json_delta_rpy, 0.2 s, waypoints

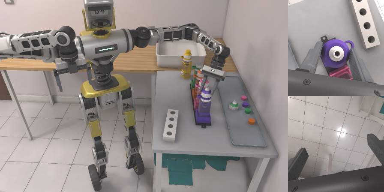R 348 -204 365, 0 0 -100, 0 100 0, 110. L 419 421 196, 23 -46 -86, -89 -45 0, 49. Base. Camera 1237 -276 903, -75 32 -58, 40 92 -2

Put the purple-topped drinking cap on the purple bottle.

{"right": {"position": {"x": 0.0, "y": 0.1, "z": 0.0}}, "left": {"position": {"x": -0.1, "y": 0.0, "z": 0.3}, "grip": 0.56}}
